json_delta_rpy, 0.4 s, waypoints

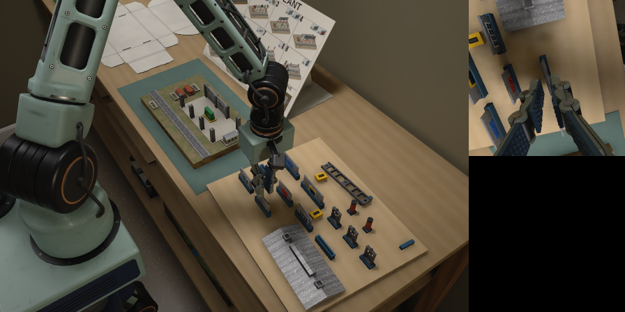R 415 -22 92, 0 0 -100, -100 9 0, 12. Base. Camera 22 -524 871, 37 58 -73, 83 -55 -2

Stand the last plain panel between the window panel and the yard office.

{"arm": {"position": {"x": -0.8, "y": 1.0, "z": -37.1}, "rotation": {"roll": -0.3, "pitch": 0.0, "yaw": 0.0}}}
